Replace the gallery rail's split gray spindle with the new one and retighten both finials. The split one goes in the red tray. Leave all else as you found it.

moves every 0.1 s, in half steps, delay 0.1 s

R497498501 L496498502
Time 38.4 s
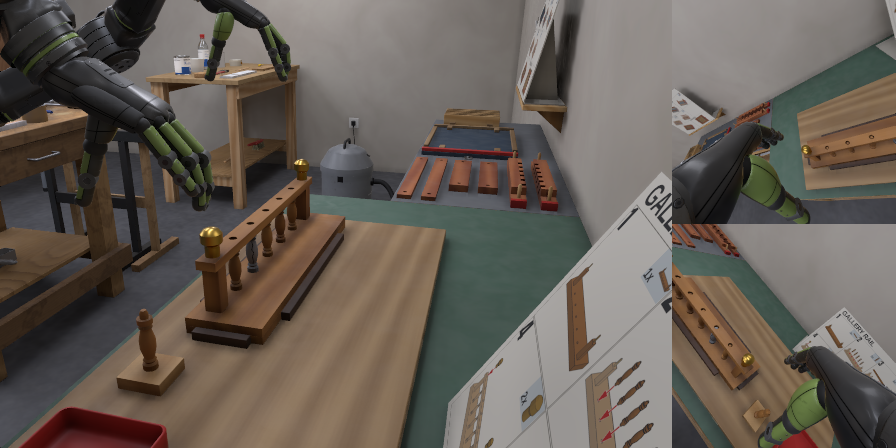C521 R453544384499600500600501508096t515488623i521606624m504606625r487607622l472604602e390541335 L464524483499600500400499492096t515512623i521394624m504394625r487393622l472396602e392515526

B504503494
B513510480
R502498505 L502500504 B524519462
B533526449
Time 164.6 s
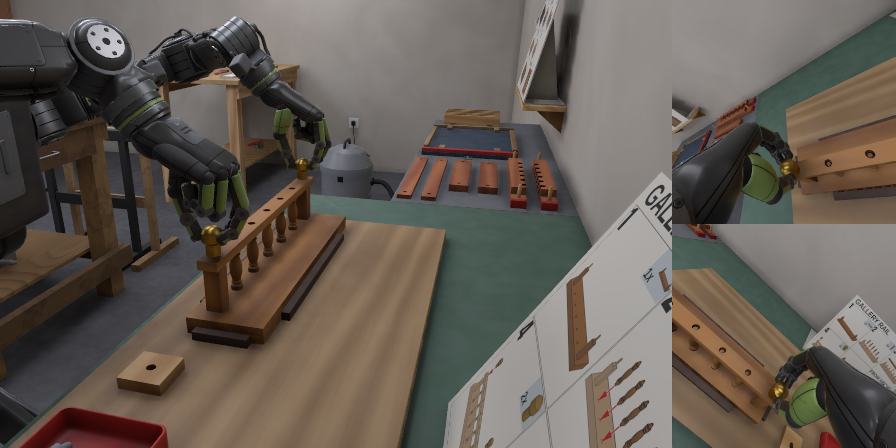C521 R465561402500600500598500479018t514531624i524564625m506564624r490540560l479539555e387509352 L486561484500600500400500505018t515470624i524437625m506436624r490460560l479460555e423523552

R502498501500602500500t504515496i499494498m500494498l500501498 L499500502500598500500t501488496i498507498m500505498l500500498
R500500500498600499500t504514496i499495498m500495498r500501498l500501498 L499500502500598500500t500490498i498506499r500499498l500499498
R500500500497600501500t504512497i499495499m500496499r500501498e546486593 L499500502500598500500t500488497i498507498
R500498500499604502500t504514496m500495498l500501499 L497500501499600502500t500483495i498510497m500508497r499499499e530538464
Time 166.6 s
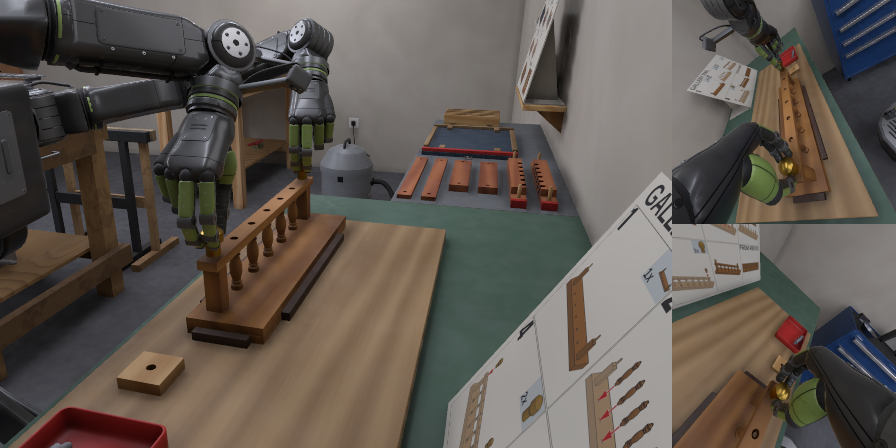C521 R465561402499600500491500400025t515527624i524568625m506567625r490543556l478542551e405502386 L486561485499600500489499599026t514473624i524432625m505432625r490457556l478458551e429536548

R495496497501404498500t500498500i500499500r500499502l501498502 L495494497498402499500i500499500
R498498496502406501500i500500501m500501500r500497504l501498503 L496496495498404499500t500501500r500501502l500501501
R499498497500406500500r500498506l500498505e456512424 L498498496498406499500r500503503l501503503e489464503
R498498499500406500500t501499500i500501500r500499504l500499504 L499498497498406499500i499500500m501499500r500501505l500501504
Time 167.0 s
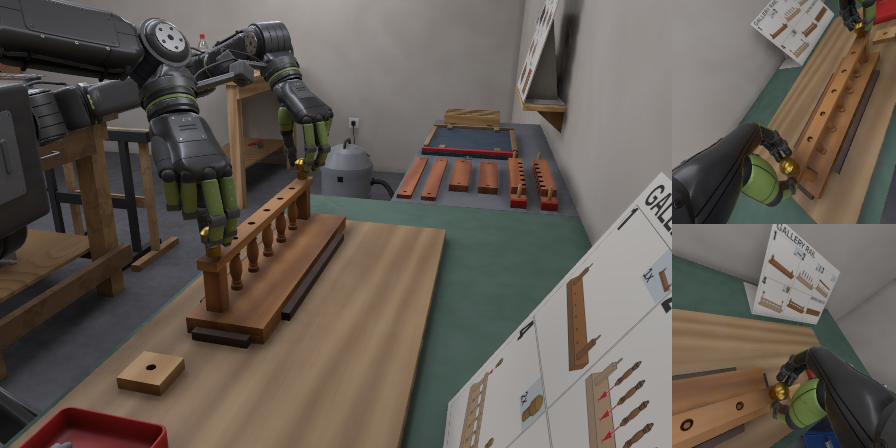C521 R465561402500600500561500420028t514525624i524568625m506569625r490542558l479540553e395499370 L486561485500600501425499566029t515475624i524430626m505431625r490457556l478458551e422531558

R497498498500404500500i500501500m501501501r500500502 L498496499498404499500r500501503l500501503
R497498498500404500500r500500502l501500502 L499494497498402499500r500501506l500500506
R499498497500404500500t500504500i500495500m501496500r500500504l501500503e469548437 L498496496500402500500t500496501i500506500m500504501r500501506l501501505e524462433
R499498497502406501500m500495500 L498498499500408500500
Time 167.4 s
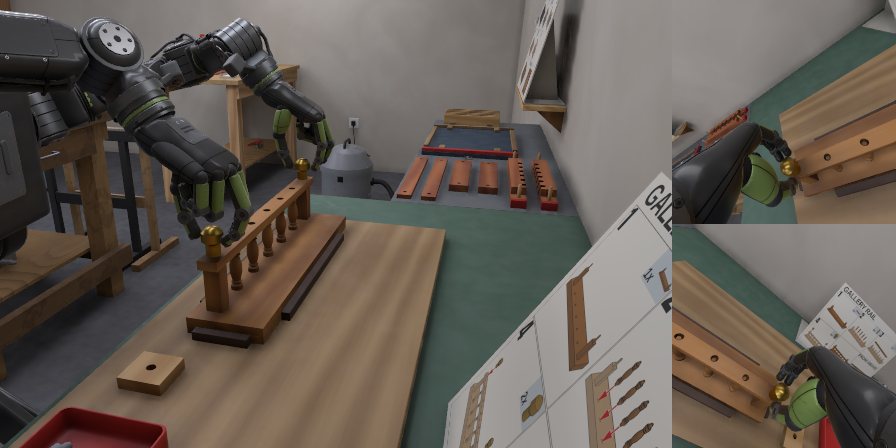C521 R465561402499600499596500473030t515524624i524569625m506570625r490540562l478539557e386507353 L486561485500600500400500509030t515475624i524430626m506430625r490459560l478460555e424524552

R498498499503414499500t500504500i500494500m500495500l500500502 L497498501500418500500t500495500i500506500m500504500
R500498500503436499500t500501500i500499500m500499500e507554476 L497500501499442502500t501495498i500502499
R500498500500464500500t501518495i499492498m499492497r500500499l500500499 L497500501501468503500t502485496i499506498m500505498r500500498l500500498
R497500501500494500500t504535485i498484493m499485492r500500497l500500497 L496498502501494503500t503478492i498510496m500508496r500500497
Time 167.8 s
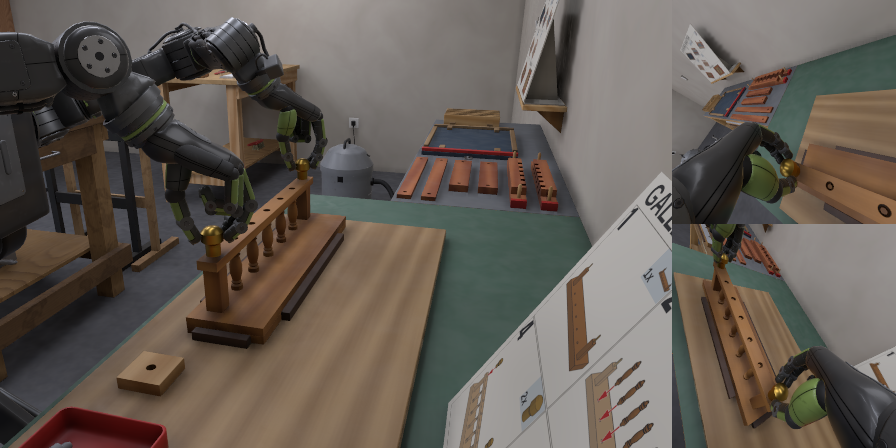C521 R465561402500600500590500543023t515527624i524564626m507565625r490540566l479539560e384517345 L486561484501600500417500444022t514473625i524436626m506435625r490460566l479461559e428519539

R498498503500522500500t505541480i497479491m499482491l501500497 L498498503500518500500t504473490i498513496m499511495l501500497
R498498503502554501500t504536483i497481492m499485492r500500497 L498498503500546500500t504472489i498514495m499512494r500500497l501499497e487504539
R500498504502578501500t504532487i496482494m499486495r500500497l501501497 L498498503500570500500t503471489i498516495m499513495r500500497
R500498504500594500500t505530488i496483494m500487495 L501498503500590500500t503472489i498515495l500500498
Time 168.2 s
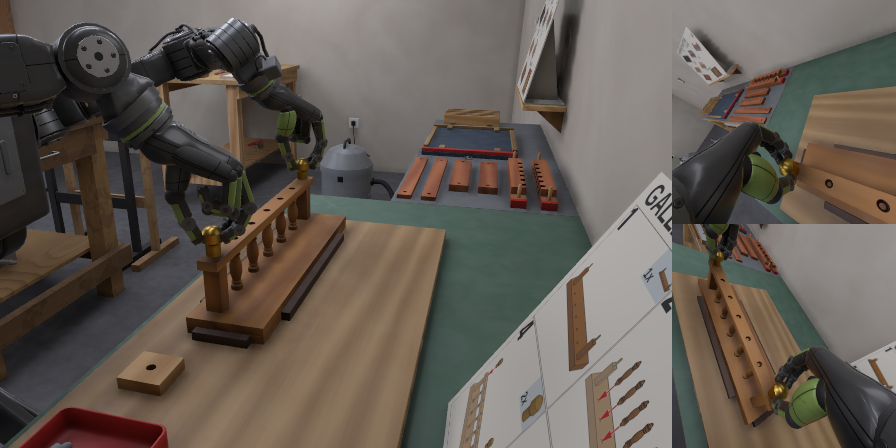C521 R465561402500600500596500529017t514531623i525563625m506563624r490540563l479539557e383516345 L486561484500600500411500455019t515470624i524436625m506436624r490460563l479461556e427519541

R501498503500602500500t505526490i497486496m501489496r500500497 L501498503500600500500t503475491m500511496r500500497l500500498e475530569
R501498503500602500500t504519494i499489497m501493497r500500497l500500498 L499498502500600500500t502478492i498511496m500509496l500500498
R501498503499600502500t504513496i499493498m500495498l500500498 L499498502500598500500t502481494i498509497m501507497r500499497l500499498
R501500503499598502500t504509498i499495498m500497499r499501497l500500498 L499498502500598500500t501484495i498508498m501506498l500499498
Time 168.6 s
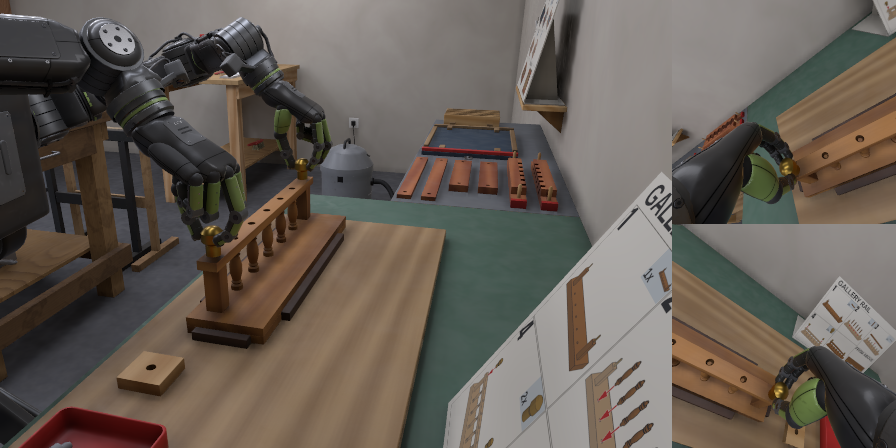C521 R465561402500600501591500458018t513530624i524563625m506563624r491540559l479540554e389506356 L486561484500600501403500524018t515470624i524436625m505437624r490460559l479460554e422525555

R499500502500596500500t504507499i499496499m500499500l500501498e548478585 L499498502500596500500t501486496m500505498r500499498
R499500502500598500500i499496499l500501499e543482591 L498498499500598500500t500486496r500499498l500499499
R499500502499602502500t505512497i498494498m500496499r500502499 L498500499499602502500l500499499e531540462
R500500500499602502500t505515496i498493498m500495498l500501500 L497500501499602502500i499509497r499499499
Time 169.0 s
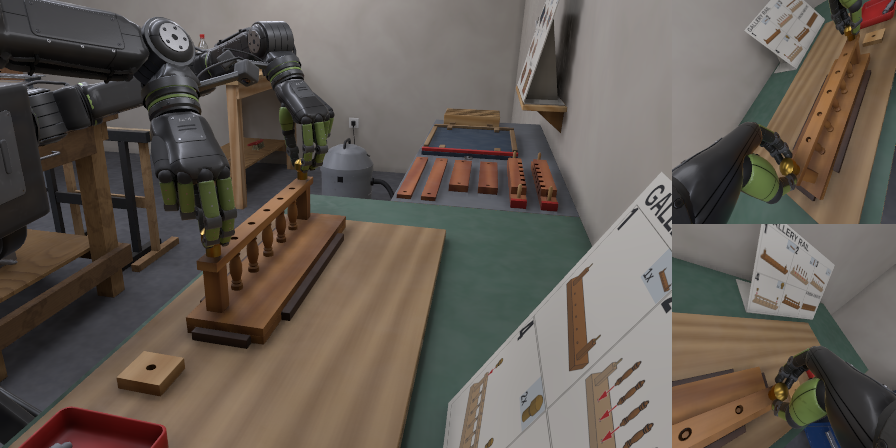C521 R465561402501600501539500408020t513528624i524563625m506563625r490541557l479541552e398501374 L486561484500600501444499583019t515470624i523436625m506436625r490459557l478459552e423533556

R500500500499600502500t505514496 L497500501500596500500
R498500499500592500500i499492498 L498500499500584500500e531492426
R498500499500566500500t505515496m500494498 L497500498500558500500t500484495i499511497m500508497r500499500
R498500499500534500500t503510497i499494498m500496498e513510530 L496498500500530500500t500490497i499507498m500505498
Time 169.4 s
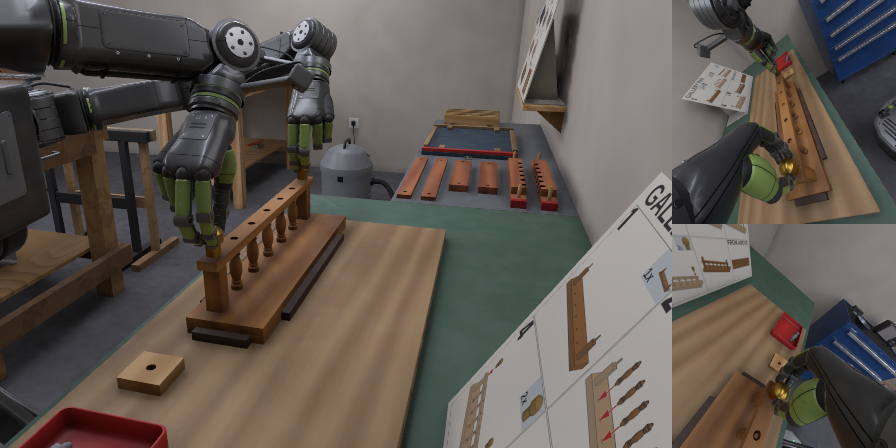C521 R465561402500600500467500406019t514529624i524564625m506564625r490543556l478542551e408506389 L486561484500600499512501599019t514470624i524436625m505436625r490458556l478458551e431536542

R497500501500504500500t501503500i499498500m500499500 L496498500502502501500t500497500i500502500m500501500r500500499
R497500501500476500500t500499500i500502500m500501500 L497498501503478499500t501501500i500498500m500499500r500501500
R498500499500444500500t500496500i500504500m500504500 L497498501501448498500t501503500i500496500m500497500
R498500499500418500500t500496500i500504500m500504500 L497500501500422500500t502504500i499495500m500496500e471500571
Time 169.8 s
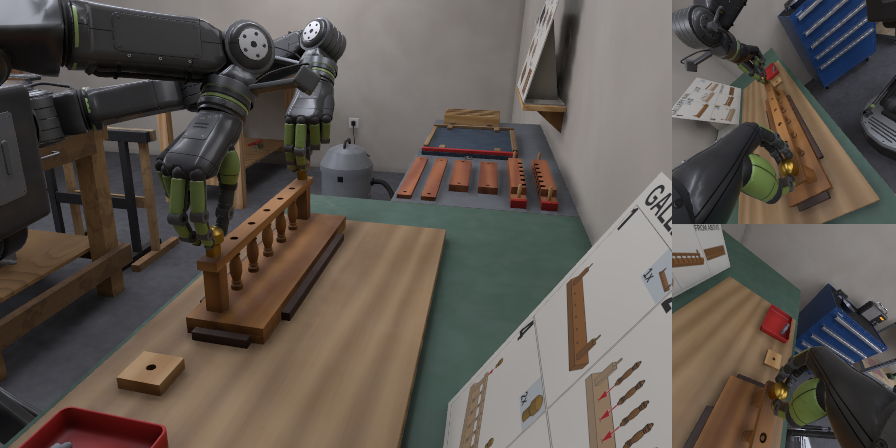C521 R465561402500600499461499408021t514528624i524565626m505564625r490543556l478542551e408505391 L486561484500600500518500598021t513471624i524435625m505434625r490458556l478458551e432536541

R497496501500404500500t500497500 L497498501500408500500t501503500
R496496500500402500500t500498500i500502500r500499502l500499501 L497494498499402497500
R497498498500402500500t501499500m501501500e455488429 L498494496498402496500m500501500
R499498497500404500500i500501500r500498506l501498505 L498496495497404498500m500501500
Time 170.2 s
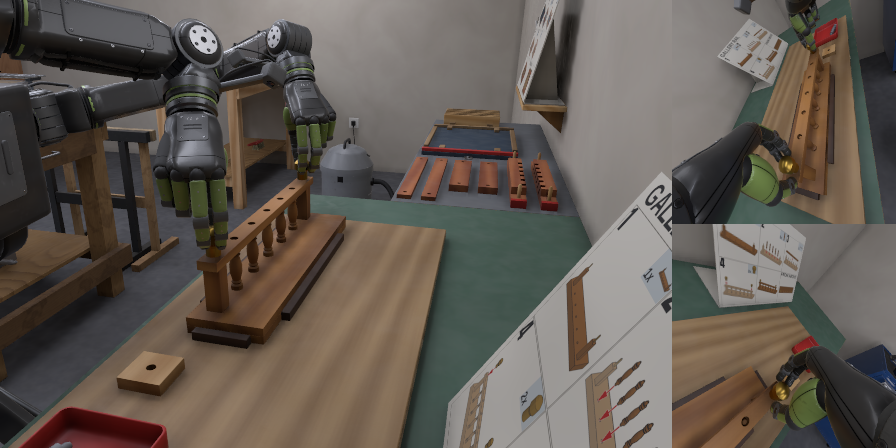C521 R465561402500600499528499404029t514525624i524569626m505568625r490543557l478541552e400499378 L486561485499600501454499589029t514475624i523430625m505431625r490458556l478458551e424534555

R498498499500404500500m501501501r500499504l500500504 L499498497497404501500t500501500r500500502l500501501e490462501
R497498498502404501500l500499503 L499496497500402500500m500499500r500500504l500501504
R498498496502402501500r500500502l500500502 L498496496500400500500t501501500m501499500r500501503l500501503
R498498496501402498500r500500502e462546425 L498498496498400499500r500501506l501501505
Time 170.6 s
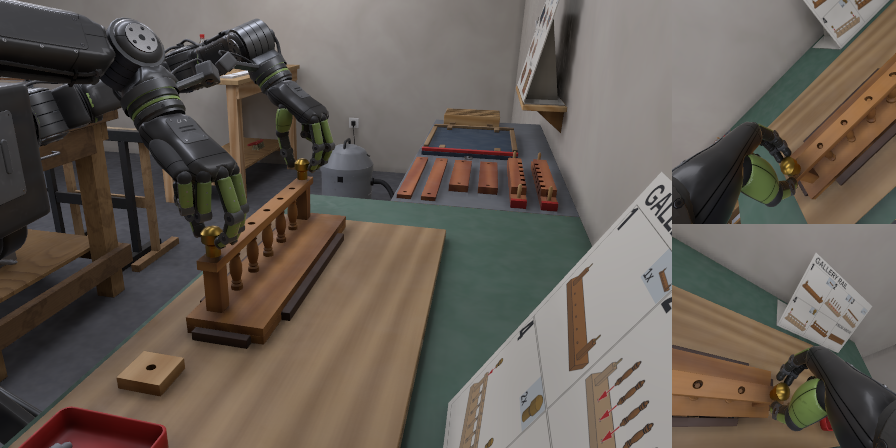C521 R465561403499600499586500448030t515524624i524569626m506569625r490541562l478540556e390502361 L486561485500600500406499535029t514475624i523430625m505431625r490458558l478459552e422527556

R499498497501404498500t500505500i500494500m500494500r500499504l501499503 L497498498498402499500t501495500i500505500m501504500r500501507l501502506
R498498499500406500500 L497496501500408500500t500496500l501501505e523470428
R498498499500416500500 L497498501502420501500t500496500i500505500m500504500
R499498497503440499500t501508498i499495499m500495498e507552476 L498498499502444501500t501495499i500502499
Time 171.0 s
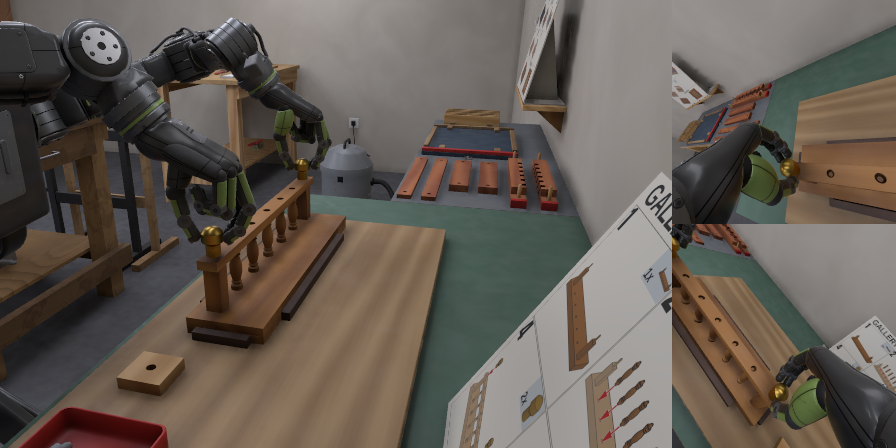C521 R465561402500600499598500520023t515527624i524565626m507566626r490540565l479539559e383512347 L486561484501600499407500464025t515473624i523434625m507434625r490460565l479461559e426520544

R500498500502468501500t502524492i498489496m499489495r500501498l500501498 L497498501499470502500t502479494i499509497m499508497r500500498l500500498
R499498502500496500500t503534485i497483493m499484492r500500497l501500497 L497498501499498502500t504465485i498516494m499515493r500500497
R498498503500524500500t502529488i498485494m499487494 L498498503500522500500t506461481i498519493m499518491l501500497
R499498502500556500500t502527490i498486495r500500497l501501497 L498498503500550500500t506463483i497520493m499518492r500500497l501499497
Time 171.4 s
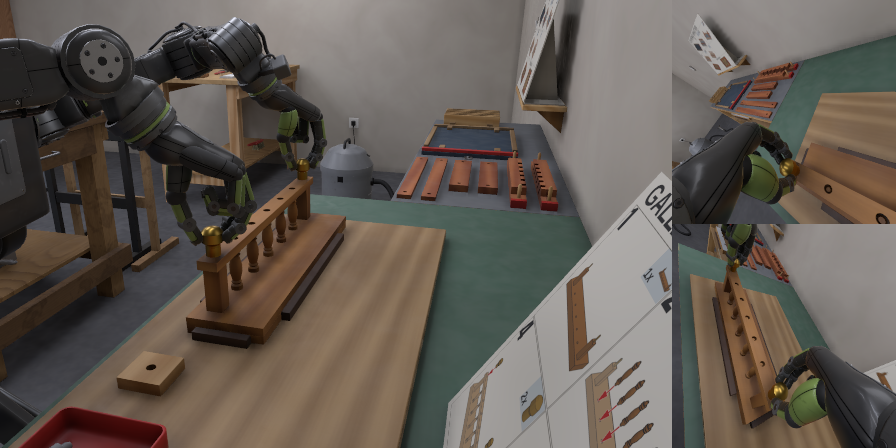C521 R465561402500600500589500546019t516529624i523563625m506563625r490540564l479539558e384519344 L486561484500600500419500442019t514470624i523436625m506436624r490460565l478461558e428519537

R499498502500580500500t502524492i499487496m500488496r500500497l501500498 L501498503500572500500t505466485i497518494m499516493r500500497
R498498503500594500500t501521493i498488496m500490496l500500498 L501498503500590500500t504470487i497517494m500514494l501500498e476522567
R499498502500602500500t501517495i499491498m500492497r500500497l500500498 L499500502502600501500t503474490i499513496m501510496r500500497l500500498
R499498502500602500500t501513496i499493498m500494497l500500498e541450574 L499500502500602500500t501482494i499509497m501506497l500500498
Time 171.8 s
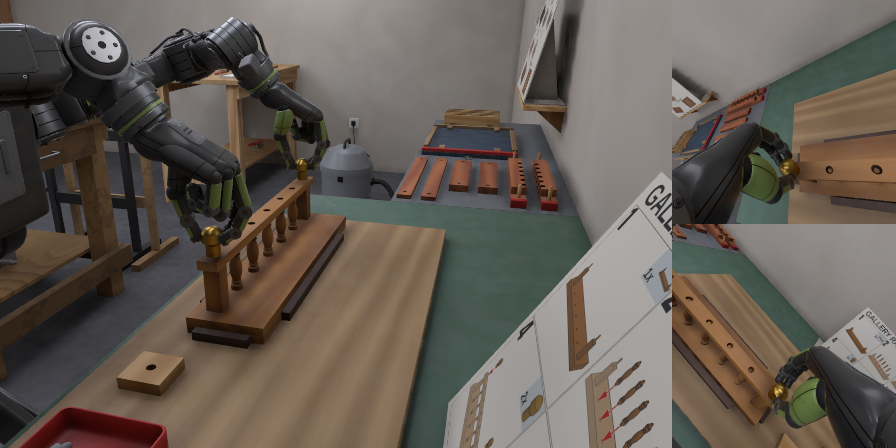C521 R465561402500600500600500493019t515530624i524563625m506564625r490540561l479539555e385511349 L486561484500600500401500488018t515470624i523436625m505438624r490460561l479460555e425522549

R499500502500598500500t501510498i499495499m500495498r500501497l500501498 L499500502500598500500t500487496i499506498m500504498r500499497l500500498
R499500502502596501500t502509498l500501498 L497500501500596500500t500491498i499505499m500503499r500499497l500499498
R500500500501596503500i499496499m499495499e547482584 L498500499500596500500t499493498i499504499m501502499
R498500499499598502500r499501499l500501499e544484592 L498500499500598500500t500488496i498508498m501505498r500499498
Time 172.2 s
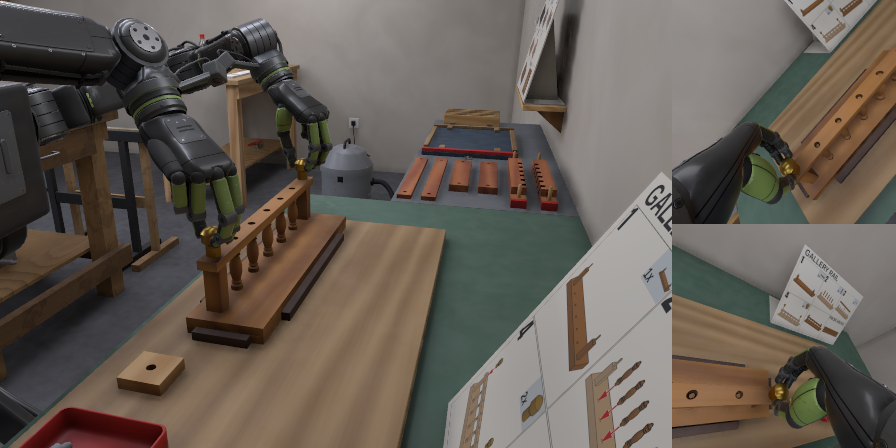C521 R465561402501600500568500427020t513529624i524563625m507564625r491541558l479540552e394503365 L486561484500600501419499559019t515470624i524435625m506436625r490459558l479460553e422530558

R497500501499602502500t503510498 L498500499500602500500t501482494i498511497m500508497l500499499e532540460
R497500501502602501500t503509498m500496499r499501499l500501499 L498500499499602502500t501480493i498512496m500509496r499499499
R498500499502600501500t503508498i499497499r500501499 L498500499499594502500t501477492i498514496m499511496r499498499
R497500501502588501500t503507498r500502499 L496500500500580500500e532488428
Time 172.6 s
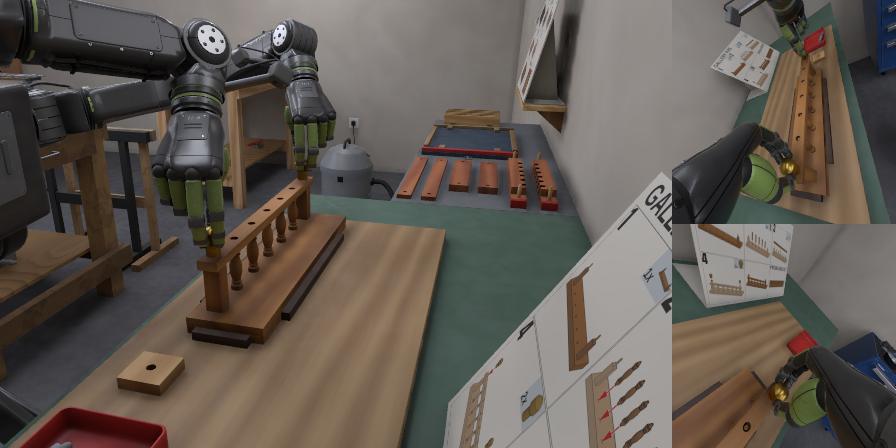C521 R465561402501600500499500400020t513528624i524563625m506564626r490541557l478541551e404502383 L486561485500600500481500598019t515470624i524435625m506436624r490458556l478459551e428537550

R497500501502560501500m500497498r500501500l500500501e525522542 L496500500501556498500t501476492
R497500501502534501500m500496498 L496500500503532499500t502478492
R497498501500516500500t504512497i499495498m500495498 Lt502479493i498512496m501509496
Rt504517495i499492497m500492497 Lt503481494i498510497m501508497
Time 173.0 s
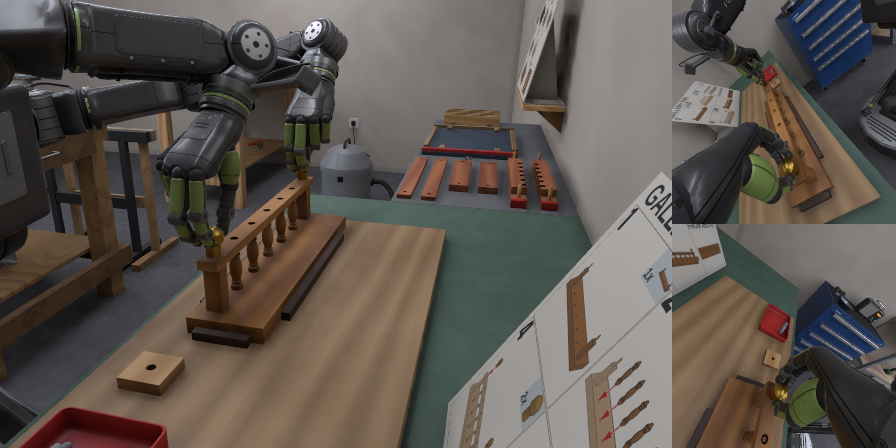C521 R465561402500600499453499412020t514528624i523564625m506564625r490543556l478542551e409507392 L486561484500600499525501597018t514470624i524436625m505436625r490457556l478458551e432535538

Rt504521494i499490497m500490497e501498507 Lt503483495
Rt504522493i499489497m500489496l501500499 Lt502484495i499509497m500507497
L496500500t502485495
R497500501502496501500t503514496i499493498m499493497 L496500500501498498500t502490497i499506498m500505498
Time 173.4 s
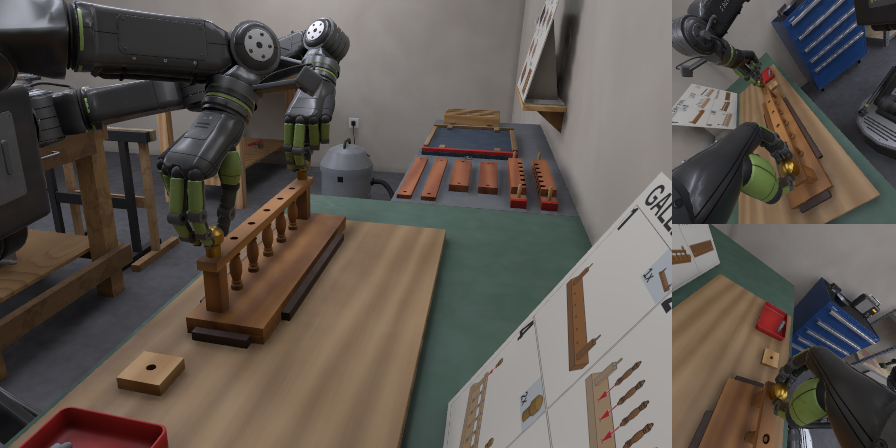C521 R465561402500600499451499413019t514530624i524563625m506564625r490543557l478542552e409507393 L486561484500600499527501596019t513470624i523436625m506436625r490457556l478458551e433535538

R497500501502486501500t500503499i499498499m500498499l500500501 L497500501500488500500t501498500i499501500m500501500
R498500499500466500500t500498500i500502500m500502500 L497500501502472501500t500501500i499498500m500498500
R498500499500436500500t499496500i500503500m500504500 L497500501503446499500t501503500i500496500m500496500
R498500499500412500500t499496500i500504500m500505500 L497500501501422498500t501504500i500495500m500496500
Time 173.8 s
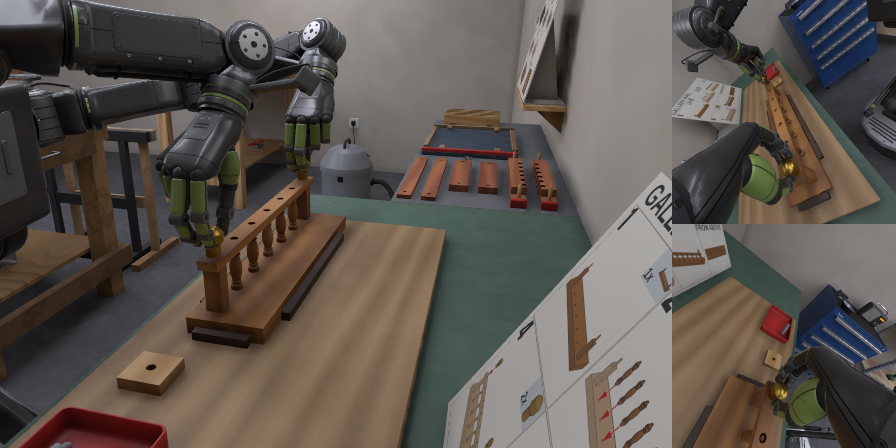C521 R465561402500600499463499407021t515528624i524564625m506565625r490543557l478542551e408505391 L486561484500600500517500599021t513472624i524435625m506435625r490457556l478458551e432535541

R497498501501400498500m500503500 L497498501498406499500i500497500e463492573
R496496500501398498500m500502500r500499502l500499502 L498496499498400499500
R497496498500400500500t500499500i500502500m500501500e455490426 L498494496498402499500
R498500496500404500500t501499500r500498506l501498504 L498496496498406499500
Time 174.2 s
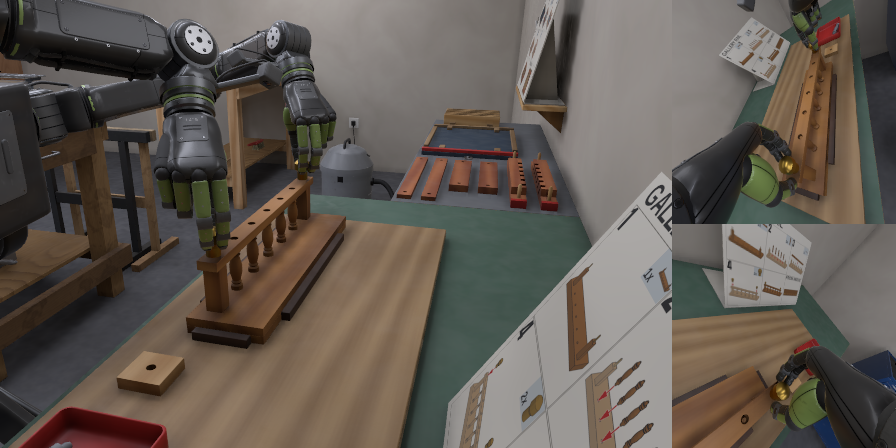C521 R465561403500600500533500406029t514525624i524568625m506569625r490542557l478541552e399499377 L486561485499600501453499588029t513475624i524431625m506431625r490457556l478458551e424534555

R498498499500404500500r500499504l501499502 L499496497498406499500r500501501l500501501
R498498499500404500500 L499496497498404499500t501501500r500501502l500500503e501462482
R498498496500402500500r500500502l500500502 L498496496500402500500m500499500r500502506l500501503
R498500496502402501500r500500502e463546428 L497496498500402500500i500499500r500501504l501502506
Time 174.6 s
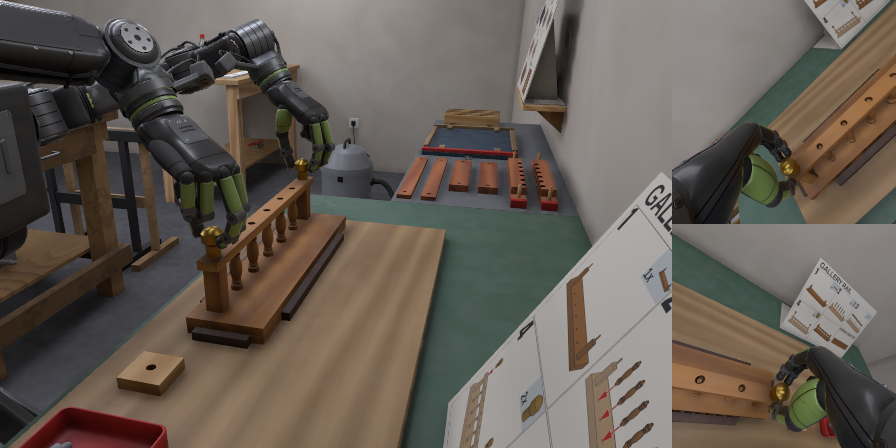C521 R465561403500600499588500453031t515524624i524570625m506570625r490541562l478540555e389502359 L486561485499600500406500535030t514476624i523431625m506431625r490458557l478459552e422527556

R499500497502404501500t500504500i500495500m500495500r500499504l500499504 L497498498501406498500t501496500i500505500m500504500r500502508l501502506
R498498499501408498500 L498498499500414500500
R498498499501418498500m500495500r500500502l501500502e501566466 L498498499500428500500e519480437
R501498498502442501500t500503500i500497500m500497500 L497498501502450501500t500496500i500503500m500503500
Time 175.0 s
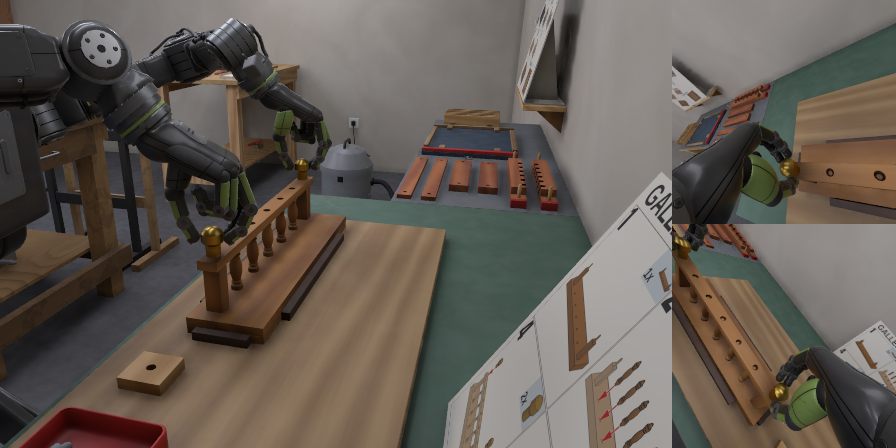C521 R465561402500600499597500525025t515526624i524566625m506566625r490540566l478539559e383513346 L486561484500600499406500466025t515474624i523434625m506433625r490460565l478461559e426521544

R498498499502470501500t501511498i499495499m500494498r500500499 L496498502502474501500t501488497i499506498m500505498r500500499
R498498503500498500500t503530489i498485495m499486494r500500497l500500498 L498498503500500500500t504470488i498515494m499514494r500500497l501500498
R498498503500528500500t505541479i496479491m499480489 L498498503500524500500t506458479i497522491m499520490
R498498503500560500500t504537482i497481492m499483491r500500497l501500497 L498498503500550500500t506461481i497520492m499518492r500500497l501500497
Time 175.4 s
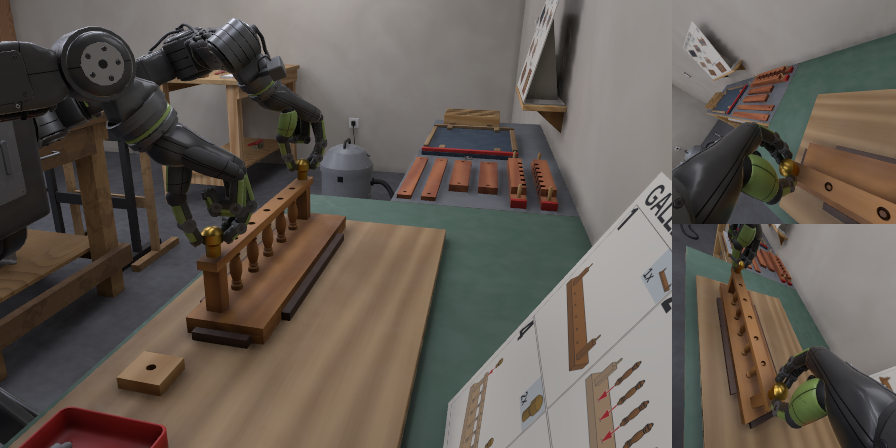C521 R465561402500600500587500549020t515529624i524564625m506563625r490540565l479539559e384520344 L486561484500600500416500446019t515471624i523436625m506436624r490460565l479461559e428519539

R498498503500582500500t504532487i497482494m499484493r500500497 L499498502499570502500t505463482r500500497e482514556
R498498503500592500500t503528489i498485495m499486494l501501497 L499498502499584502500t504467485i497518493m500515493l501500498
R499498502500598500500t503523492i498488496m500489496r500500497 L499498502500592500500t502472489i498515495m501512495r500500497l500500498
R499498502500600500500t503517495i499491497m501492497r500500497l500500498 L499498502500596500500t501478493i499512497m501509497l500500498
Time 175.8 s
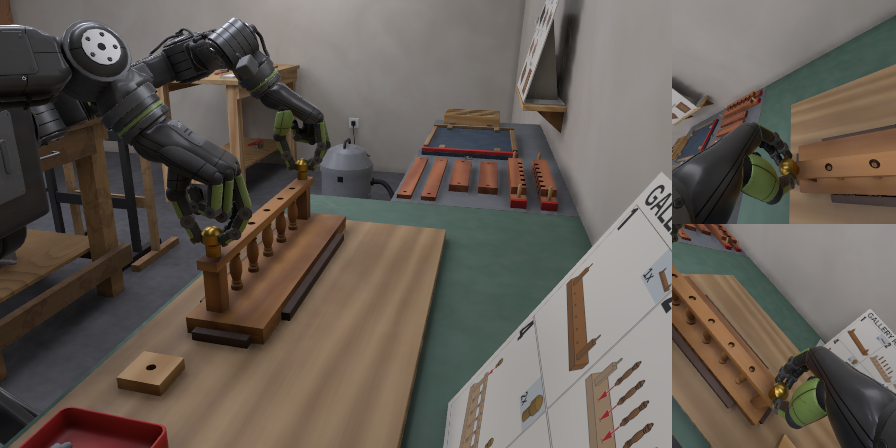C521 R465561402500600500600500495018t514530624i524563625m505563625r490540561l479539556e385511349 L486561484499600500400499493018t516470624i523436625m505438624r490460562l479461556e424523550

R499498502499600502500t502511497i499494498m500494498l500500498e545458583 L499498502500598500500t500483495i499510498m500506498r500499497l500500498
R499498502499600502500t502508498i499496499m500496499r500501497l500500498 L499498502498596499500t499487496i499508498m500505498r500499497l500499498e496530519
R499498502500598500500t503506498i499497499m500497499l500501498 L497500501498594499500t499490497i499506498m500503498l500499498
R499500502500598500500t503508498i499496499m500496498e546488588 L497500501501594498500t498494498i499504498m501501499r500499498
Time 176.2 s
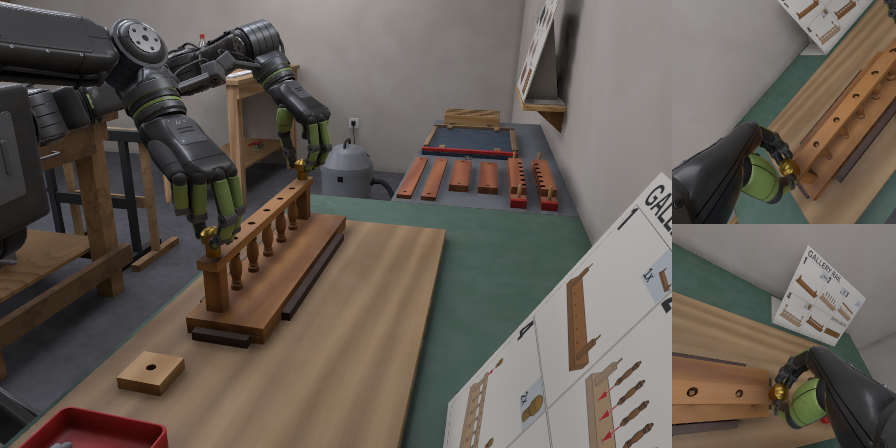C521 R465561402500600500569500428020t514528624i524563625m506563625r490540558l479540553e394502365 L486561484499600500421499561019t516471624i524436626m506437625r490460558l479460553e422530558

R497500501501600503500t503511498i499495499m500495498r499501499l500501499 L497500501503598499500t498493498i499505498m500502499l500499499
R497498501501602503500t504517496i499492498m500492497r499502499 L497500501502600501500t499487497i499508498m500506499r500498499
R497500501502602501500t505523493i498489497m500489496e546526572 L498500499500594500500t501479493i498513496m500511496
R497500501500592500500t504521493l500501499 L497500498500580500500t503472489i497517495m500515494
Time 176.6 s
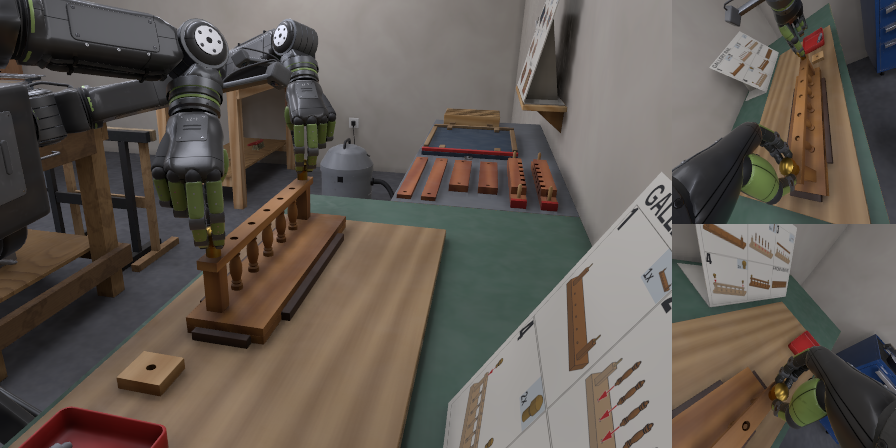C521 R465561402500600500501500400020t514528624i524563625m506563625r490542557l478541552e404503382 L486561484500600500482500598020t515470624i524435625m506435625r490459557l478459552e428535550

R497498501499564502500t504518495i498491497m500491497 L496500500501554498500t502473490i497516495m500513495
R499498502502532501500t503511497i499494498m500494498e514512528 L496498500503526499500t502482494i498510497m500509497
R497500501502502501500t501503500i500499500m500498500l500499500 L496498500503500499500t501496499i500502499m500502499
R497500501502472501500t500498500i500501500m500501500l500499501 L497500501500476500500t501501500i501498500m500498500
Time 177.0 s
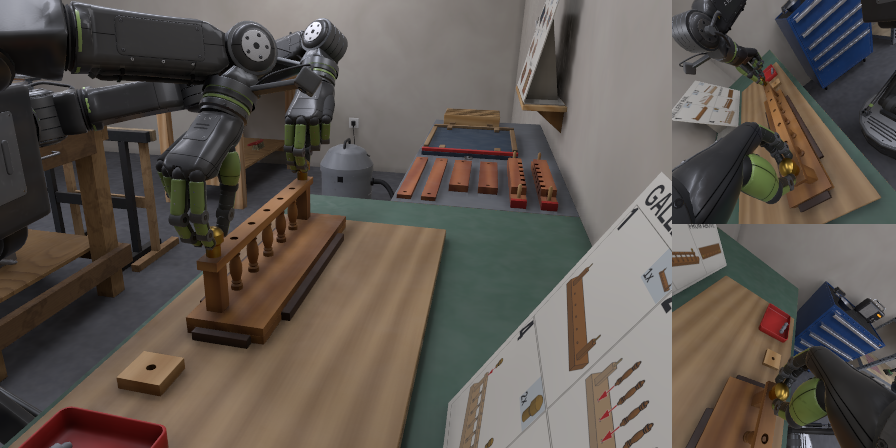C521 R465561402500600499454499411019t513529624i524563625m507564625r490543556l478542551e409506392 L486561484500600499524501597019t514470624i524437625m506436625r490458556l478459552e432535539

R499500502502436501500t500496500i500503500m500503500 L497500501500446500500t501503500i500496500m500496500
R497500501500410500500t500495500i500504500m500505500 L497498501503422499500t501504500i500495500m500496500
R497498501500400500500i500504500 L497498501501408498500e461488572
R497496498500398500500t500498500 L498496499498400499500t500502500
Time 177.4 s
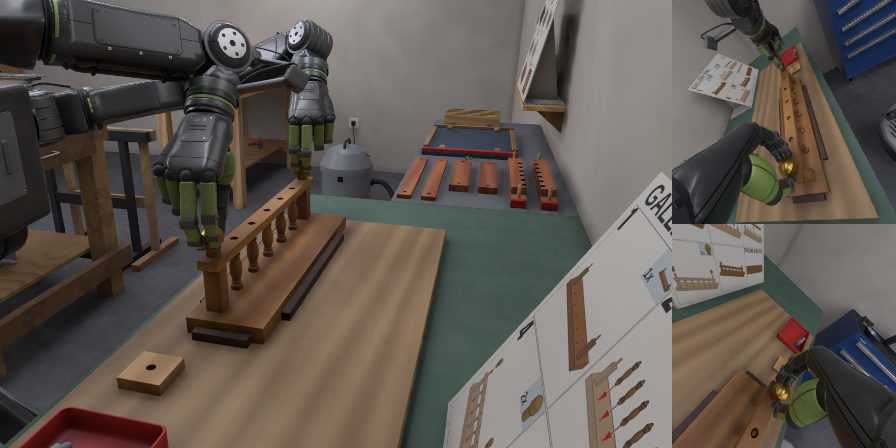C521 R465561402500600500495500400026t514525624i524566626m506567626r490543556l478541552e404502385 L486561485499600501488499599026t515473624i524433625m506432625r490458556l478459552e429537549

R497496498500402500500i500502500r500498504l500500502e453488425 L497496498498402499500
R497498498500404500500t501500500r500499503l500500503 L498496496499406497500r500501501l500501501
R498498499500404500500r501497504l501499503 L498496496499406497500r500502502l500501502
R499500497500402500500r500499505l502497504 L498496496498404499500t500501500m500499500r500501504l501501504
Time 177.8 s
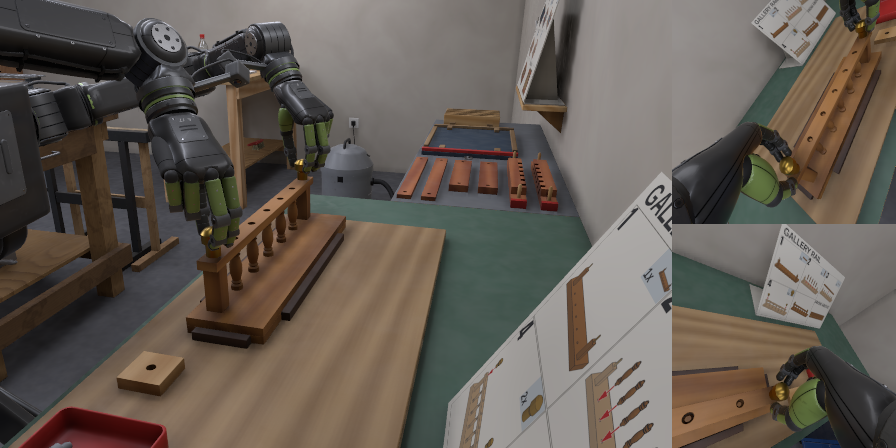C521 R465561402500600499565500424031t514524624i524569626m506569626r490541559l477541553e394499369 L486561485500600501425499566029t514475624i524431625m506431625r490458557l478459552e422531558

R498498496502402501500l502498504e458540421 L498496496498402499500r500501503l501501503
R498498496502402501500r500500504 L499498497500402500500r500500506l501502503
R497498498501404498500t500505500i500494500m500494500r500500503l500501503 L498498499500408500500t501496500i499504500m500504500r500501506l500501505
R499500497501410498500 L498496499500416500500e520470436
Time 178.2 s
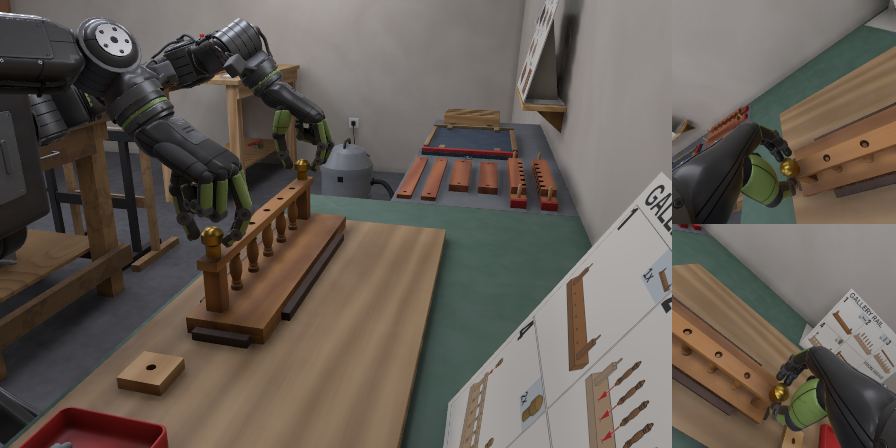C521 R465561402499600499599501490031t515523624i524570626m506569626r490540564l479539558e385508352 L486561484500600500400500498030t514476624i524431625m506430625r490460561l479461556e424524551

R501498498502420501500t500505500l500500501 L497498501500428500500i500504500m500504500
R500498500502442501500t500501500m500498499e508548482 L497498501500450500500t500499500i500503500m500503500
R497498501500466500500t501513496i499494498m500494497r500501498l500500498 L497498501500472500500t501488497i499505499m500505498r500499499l501499499
R497498501500494500500t502524492i498489496m499490495r500500497 L498498503502496501500t503469488i498514495m499514494r500500497l501500497
